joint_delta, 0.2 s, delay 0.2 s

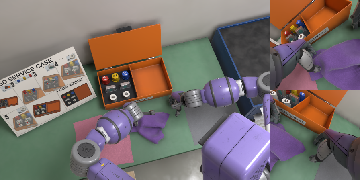R joints 97 38 -106 109 52 -64 94, 451 -72 24, -25 18 -95, 95 -13 -27, 48, tips 15 15 125, 24 78 125, 6 79 125, -10 40 66. L joints 109 38 -119 102 62 -53 70, 480 125 24, -27 4 -96, -95 13 28, 48, tips 15 -15 125, 21 -79 125, 4 -78 125, -13 -79 121. Torso joints 493. Base. Camera 69 255 1300, 39 -13 -91, -38 -93 -3

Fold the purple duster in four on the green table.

R502498500502497494503496t500504500i500497500m500498500r500500500 L507496487500502507506501t500500500i500496500m500500500r500500500 B500500500
